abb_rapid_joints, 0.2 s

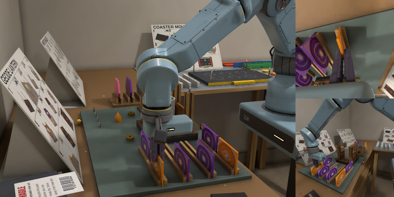R joints -41 55 -28 79 12 62 79, 611 265 69, 0 0 -100, 100 0 0, 4. Torso joints 530. Base. Camera 806 905 406, -25 -92 -29, -97 26 0
MoveAbsJ [-41.4,54.6,-28.3,79.4,12.1,62.4,78.7], vmax, fine, tool0;
g_MoveTo 3.8;
Set_torso [529.6];
Set_base [0.0,0.0,0.0];

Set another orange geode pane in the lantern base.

MoveAbsJ [-41.5,54.0,-28.6,79.4,11.6,63.1,78.7], vmax, fine, tool0;
g_MoveTo 0.0;
Set_base [0.0,0.1,0.0];
